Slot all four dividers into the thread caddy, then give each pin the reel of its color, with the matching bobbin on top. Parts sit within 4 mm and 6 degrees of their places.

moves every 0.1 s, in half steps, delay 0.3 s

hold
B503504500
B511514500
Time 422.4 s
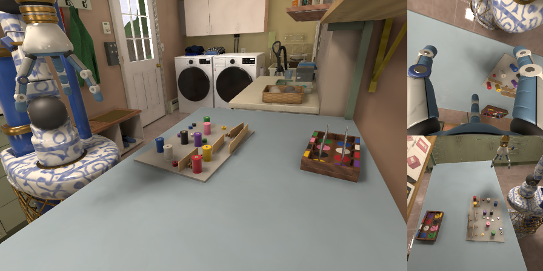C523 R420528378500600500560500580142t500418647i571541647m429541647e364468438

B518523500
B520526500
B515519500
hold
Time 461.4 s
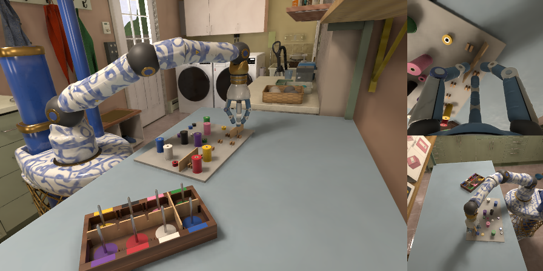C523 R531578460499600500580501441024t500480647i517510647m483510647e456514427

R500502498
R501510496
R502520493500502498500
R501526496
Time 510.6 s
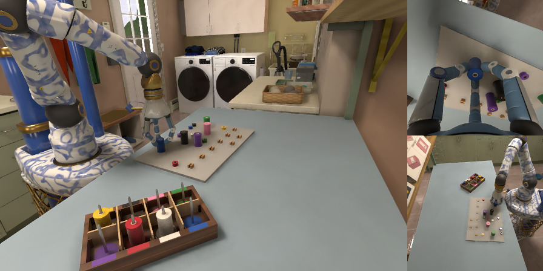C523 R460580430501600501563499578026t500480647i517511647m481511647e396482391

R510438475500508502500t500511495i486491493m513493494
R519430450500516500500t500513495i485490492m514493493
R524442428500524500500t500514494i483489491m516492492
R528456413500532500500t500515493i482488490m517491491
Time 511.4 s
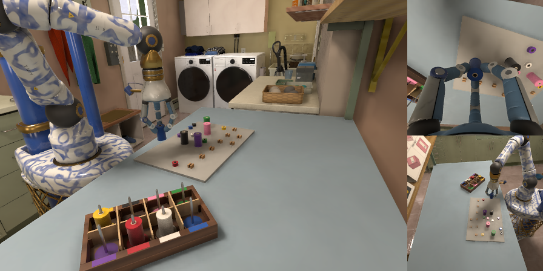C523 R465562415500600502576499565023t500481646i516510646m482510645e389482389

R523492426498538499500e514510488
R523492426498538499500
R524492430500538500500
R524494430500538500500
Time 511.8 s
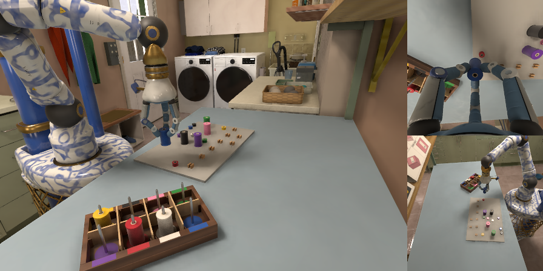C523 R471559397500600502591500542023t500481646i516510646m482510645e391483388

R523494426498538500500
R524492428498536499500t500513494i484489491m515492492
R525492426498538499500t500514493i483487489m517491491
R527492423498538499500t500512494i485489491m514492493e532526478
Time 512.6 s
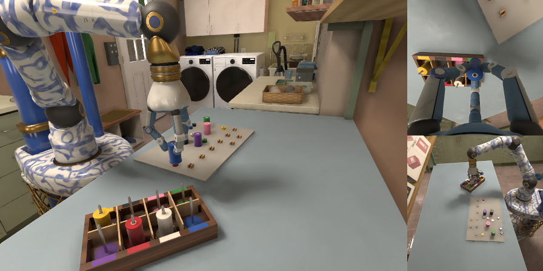C523 R481557366500600501599500486023t500481646i516510646m482510645e401490382

R524518430498524500500
R516526455498514500500
R507516478498506499500
Rt500512494i486489492m514493493
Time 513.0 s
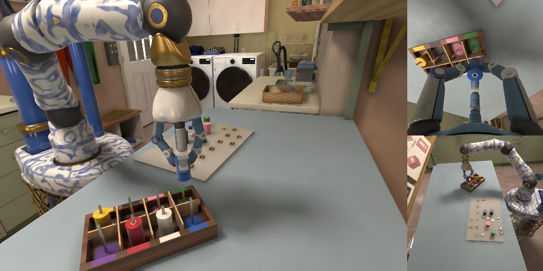C523 R487557347500600502592501460023t500481646i516510646m482510645e412499377

R500500500t500510496i489490494m511494495
hold
hold
R502502501t500511495i488491493
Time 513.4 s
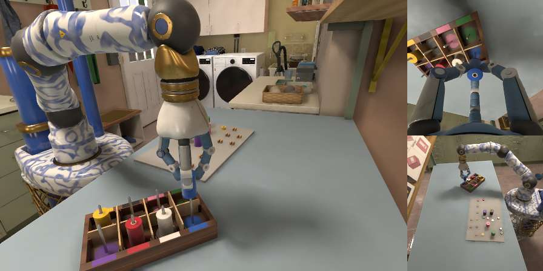C523 R490561341500600502589501454023t500481646i516510646m482510645e416504375

R503508503500500502500
R502516501
R500522500
R500532500
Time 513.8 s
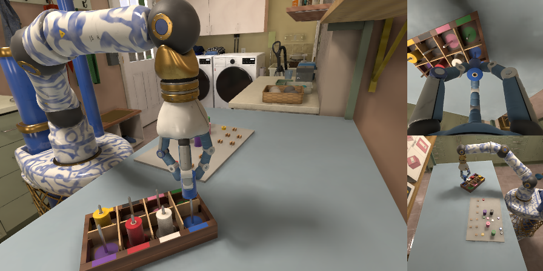C523 R490561341500600501589500454023t500480646i517509646m482510645e416504375

R500538500e493512487
R500542500
R498542500
R500538502
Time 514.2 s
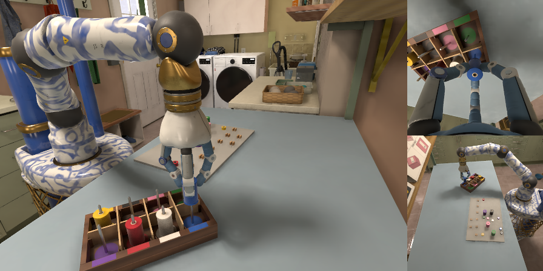C523 R490566341499600501589501454023t500480646i517509646m482510645e416505375

R500536500
R500528500
R498516500
hold
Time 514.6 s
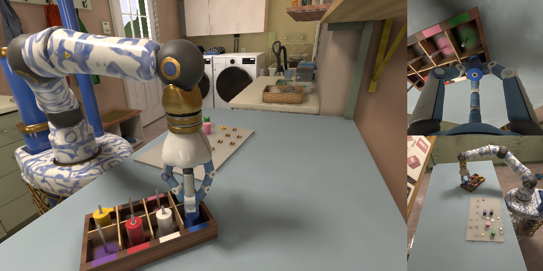C523 R490575341499600501589501454023t500480646i516509646m482510645e415507372

R500500500
hold
R500500500
Rt500508496i491493495m508495496
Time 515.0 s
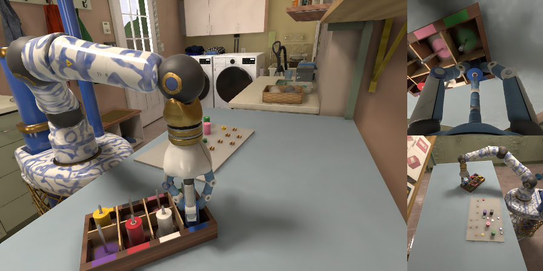C523 R490579341499600501589501454023t500480646i516509646m482510645e415508371

Rt500503499i497498499m503498499
R500500500t500499500i501500500m499500500
Rt500499500i501501500m499501500
R500502500t500498500i501501500m498501500
Rt500498500i502501500m498501500
R500496500t500494500i506503500m495503500
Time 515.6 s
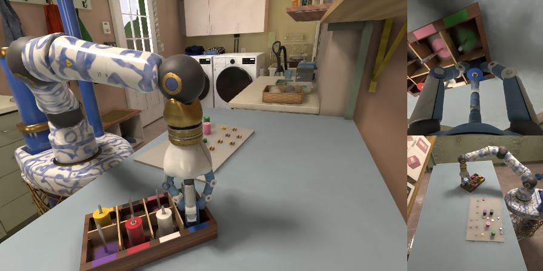C523 R490579341499600501589501454025t500480647i517510647m482510646e415509371

R500478500t500491500i509505500m492505501
R499456504m494504501
R502440524502494500500
R502436549500484500500i502501500e490468519
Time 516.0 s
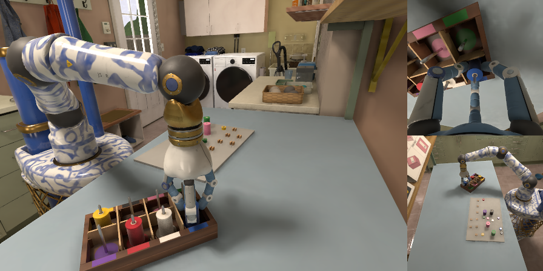C523 R490579341499600501589501454031t500477647i520511647m479512646e415509371

R502452574500476500500
R501468588500468500500
R502486590500464500500
R503496588502464500500
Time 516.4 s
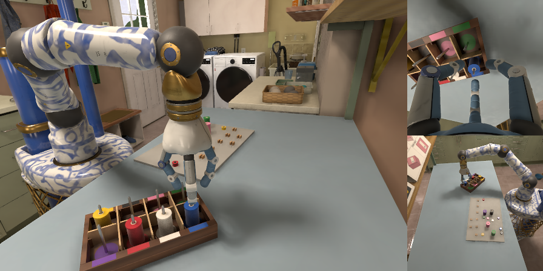C523 R490568346500600502591501459046t500469647i527516647m473515647e414503375

R502500582502464500500
R500504576500464500500e494490508
R502504574500464500500
R503504571502462500500
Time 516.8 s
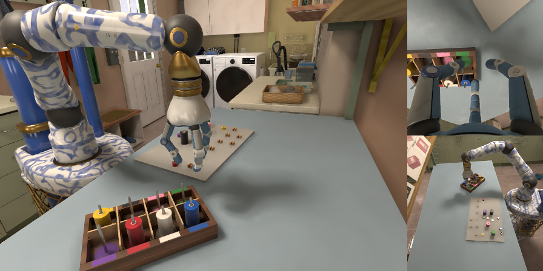C523 R491563365500600501599500483046t500469647i527516647m473516647e410496380

R501504572502464500500
R501504572502464500500
R503504569500464502500
R503506569500464502500
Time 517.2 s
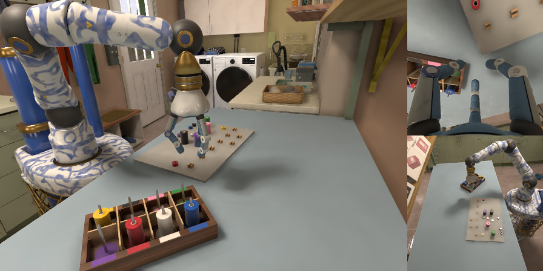C523 R491564381500600501599500511046t500469647i527516647m473516647e409493382

R501506572502464500500e511502503
R501504572502462500500e513502503
R501504572500464500500e518502508
R503506578500464500500
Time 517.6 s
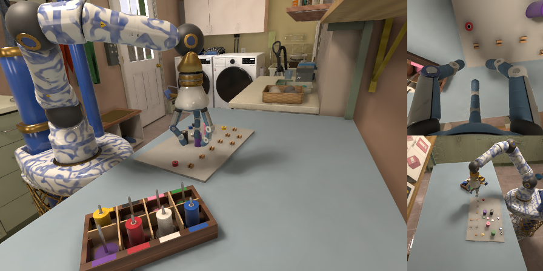C523 R491565397499600500593501537046t500469647i527516647m473516647e411492385

R503506582500464500500
R503510586500464500500
R503516588502464500500
R501522588502468500500
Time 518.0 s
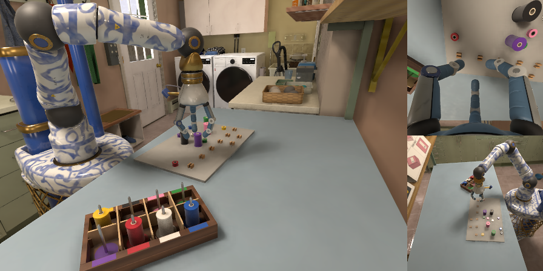C523 R491566413500600500579500561046t500469647i527516647m473516647e415492387

R502528567502478500500e534514512
R500530543500488500500e526516504
R500518518500494500500
hold
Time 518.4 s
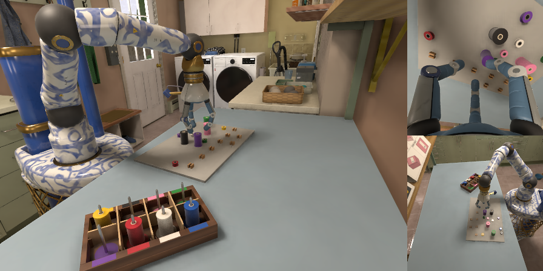C523 R492570432500600500560500580046t500469647i527516647m473516647e422493391

hold
hold
R501518498502500500500t500503500i497498500m503498500
R501532498t500505500i495497500m505497500
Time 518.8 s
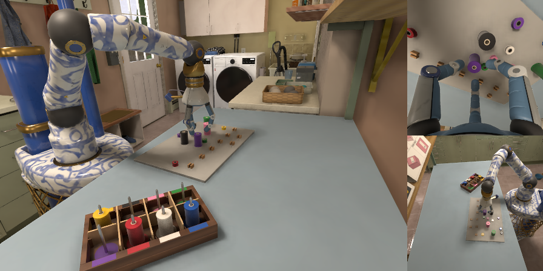C523 R492574438499600500555500583046t500469647i527516647m473516647e426495392

R500530498
R498520500t500505500i495497500m505497500
R498510500t500505500i495497500m505497500
Rt500505500i495497500m505497500
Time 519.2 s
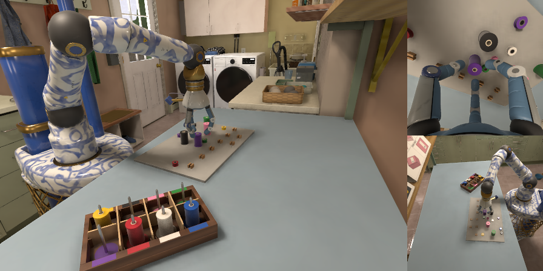C523 R492578438500600501555500583042t500471647i525514647m475514647e427496392

Rt500505500i495497500m505497500
Rt500505500i495497500m505497500
Rt500501500i498499499m502499499
Rt500506497i491495495m509495495
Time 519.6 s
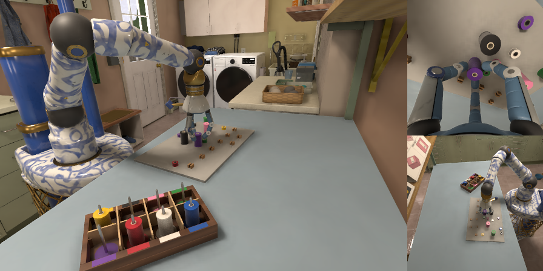C523 R492580438500600501555499583029t500477647i520511647m481511647e427497391

Rt500511494i484491491m515491491
Rt500515492i480489488m520489488
R500496500i481490489m519489489
R500476498t500514494
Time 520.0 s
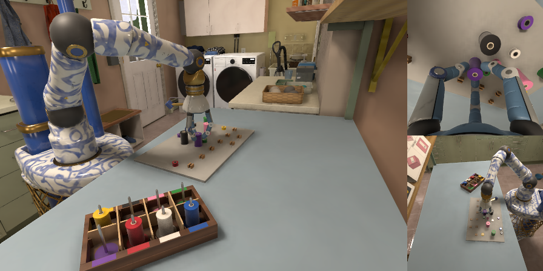C523 R492580438500600501555499583025t500479647i518510647m483510647e427497391

R498454492500502500500t500513494
R489436472500506500500
R479430448500510500500e447476484
R471442423500514500500e436480474
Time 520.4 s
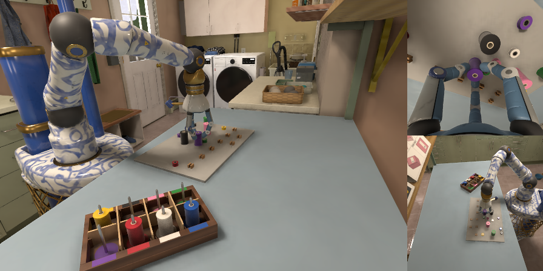C523 R492578438500600501555499583022t500481646i517509646m483510646e427496391

R465458408500518502500e432482473
R463474400499522502500e432486475
R461484398499524502500e437492476
R460488396499526502500e437494478
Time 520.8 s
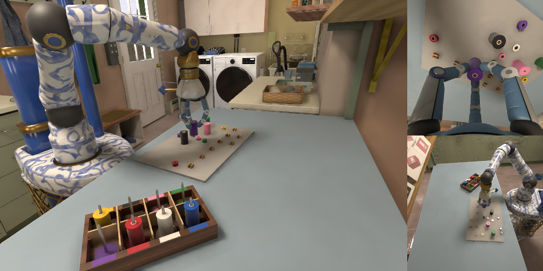C523 R488565427501600501561499579023t500481646i517509646m483510646e416491389

R463492398498528500500e442496483
R462492396498530500500i481491490m519488489
R460492396499530502500
R461492398499528502500
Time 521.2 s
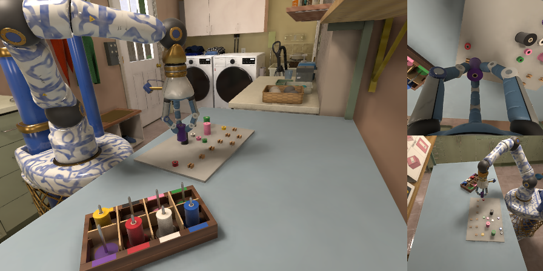C523 R480560405500600501574499567023t500481646i517509646m483510646e401489383

R462492396498530500500e464506486
R463490398498530500500e468510485
R463490398499528502500
R462490396499528502500
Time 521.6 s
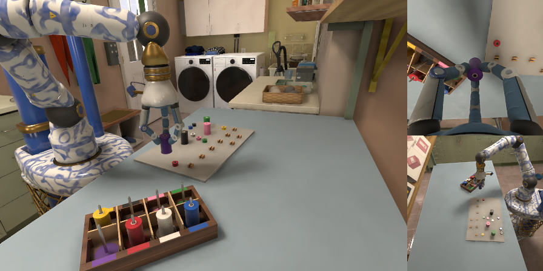C523 R472559382499600501587500549023t500480646i516509646m483510646e391489380

R462492394498528500500
R462494394498526500500e487518481
R462494396498524500500e492524477
R465500397498522500500e498526476
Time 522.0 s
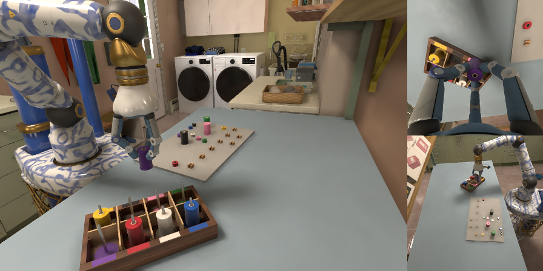C523 R464557359499600501596501529022t500480646i516509646m483509646e385491377

R466508405498518500500e503526477
R475520430498514500500e501524479
R485526454498508500500
R493516479
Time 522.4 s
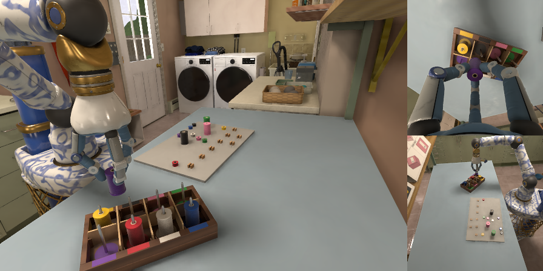C523 R455556336499600501599501511022t500480646i516509646m483509646e383496372

R499506494
hold
R500498502498500500500i482492491
hold
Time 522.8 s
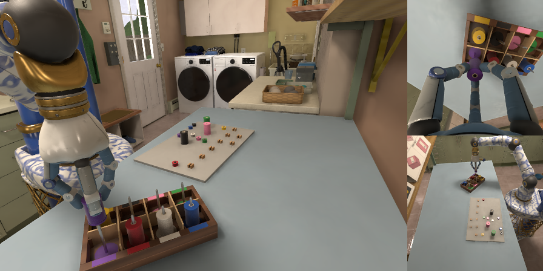C523 R451560325499600502600501504022t500480646i516509646m483509646e383500369

R500500500
R500504500498500499500
R499508502495500497500
R499514502
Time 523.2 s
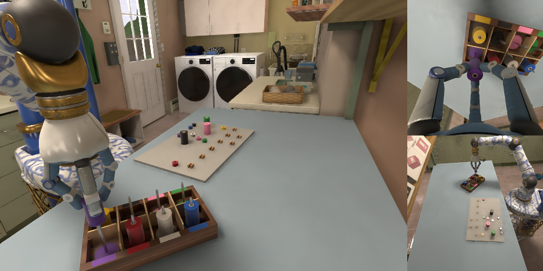C523 R451560325499600500600501504023t500481646i516509646m483509646e383500369

R498522500
R500532498
R500538500
R500542502
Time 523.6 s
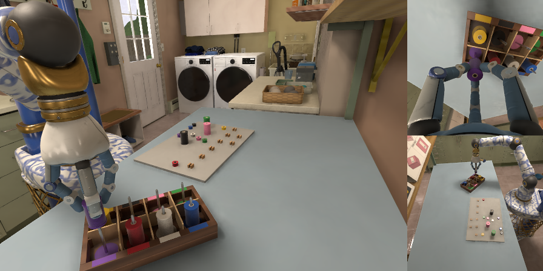C523 R451562325500600498600500504023t500481646i516509646m483509646e382499369

R500542502
R498540500e495518487
R500536500
R500526500
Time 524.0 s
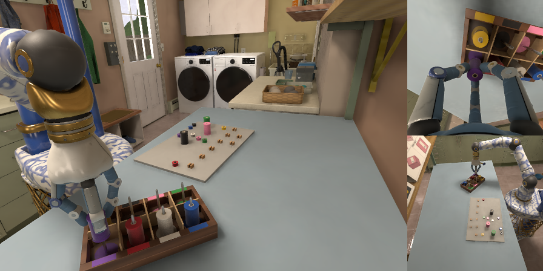C523 R451570325500600498600500504023t500481646i516509646m483509646e381501368

R500514500
R500506500
hold
hold
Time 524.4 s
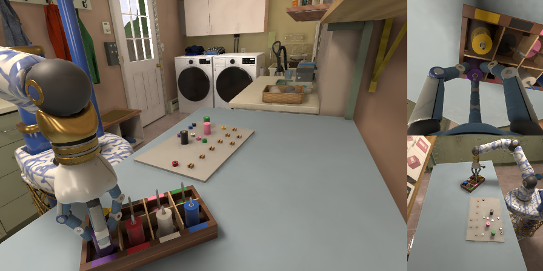C523 R451578325500600498600500504023t500481646i516509646m483509646e380504366

hold
Rt500507497i490496496m510494495
R500500500t500499500i499500500m501500500
Ri501500500m499500500
Rt500498500i501501500m499501500
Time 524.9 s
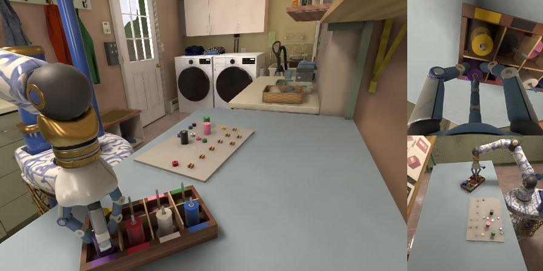C523 R451579325500600498600500504023t500481646i516509646m483510646e380504366

Rt500498500i502501500m499501500
R500496502t500498500m498501500
R500478502t500492500i508505499m492505499
R501456506i508505500m492505500
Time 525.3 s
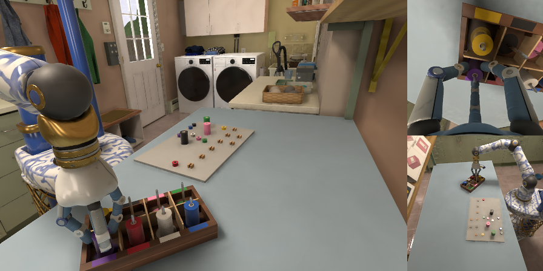C523 R451579325500600498600500504027t500478646i518510647m481511647e380504366

R508446533500494500500t500494500m494504500
R516450564500490502500
R522464589500484502500t500499500e495466528
R525482603502478501500e494472524
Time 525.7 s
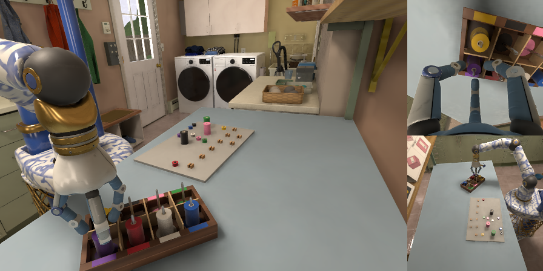C523 R452573327500600498600500505042t500471646i525514646m475515646e380502367

R525492609502476500500e498474525
R528498613502474500500e504476524
R527502609502472501500e511482518
R527504609502470501500e514486515
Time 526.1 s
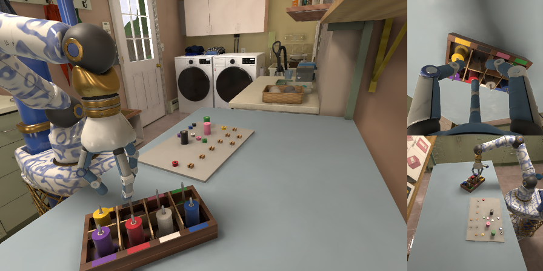C523 R456566346500600498598501518045t500469646i527515647m474516647e380495373

R527504611504468501500e517488512
R527502611504468499500e523490511
R527502609502468500500e529492509
R526502607502468500500
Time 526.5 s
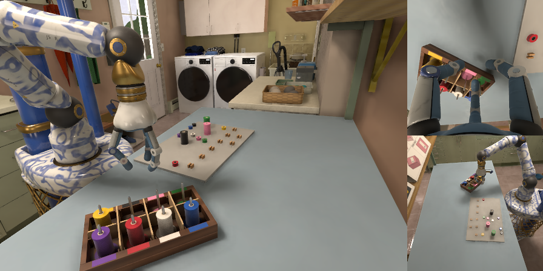C523 R462566370499600498592501539046t500469646i527515647m474516647e381490378

R526502607504468499500
R527502609504468501500
R527502609502470501500
R529502608502472500500e558500517
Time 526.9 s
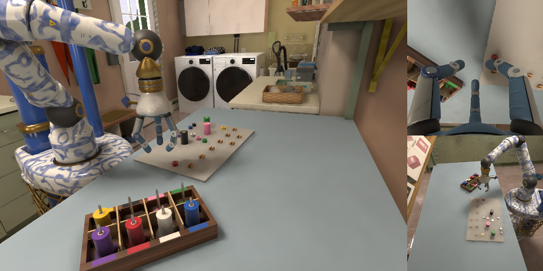C523 R468567394500600499580501560046t500469646i527515647m474516647e387488381

R528504606502474500500e560504516
R528506604502474500500e565504521
R528512604502476500500e566506527
R524518599502480500500e565508529
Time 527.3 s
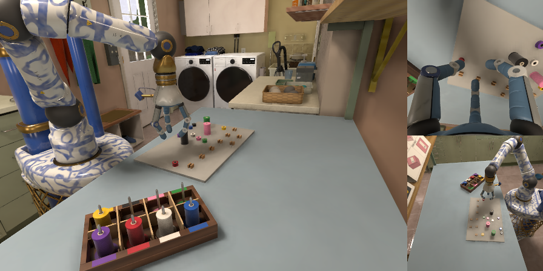C523 R472567415499600499567501574046t500469646i527515647m474516647e399486385

R518524574502488500500e551510523
R511528545501494498500
R505520521501496498500
hold
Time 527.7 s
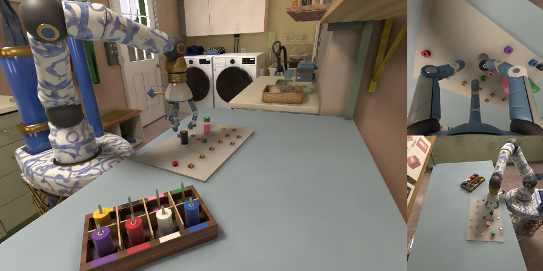C523 R478570440499600500552501586046t500469646i527515647m474516647e414488392

hold
hold
hold
R500516498t500502501i498499500m502498500
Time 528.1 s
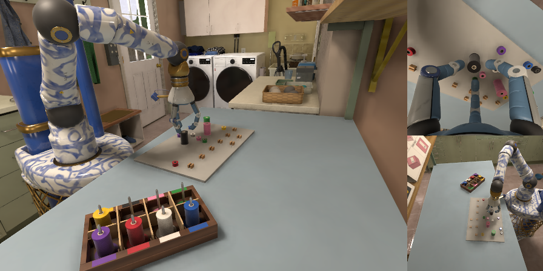C523 R479574444500600500550500587046t500469646i527515647m474516647e419489394

R499530496502500500500t500504501i496498500m504497500
R500530498
R500520500t500506500i496497500m505498500
Rt500506500i496497500m505498500
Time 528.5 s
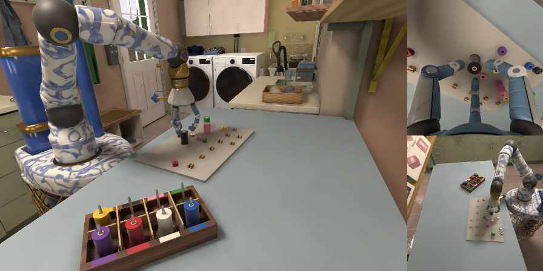C523 R479576444500600500550500587044t500470647i526515647m474515647e419489394

Rt500506500i496497500m505498500
Rt500506500i496498500m504497500
Rt500506500i495498500m504497500
R500500500t500504500i495498500m504497500
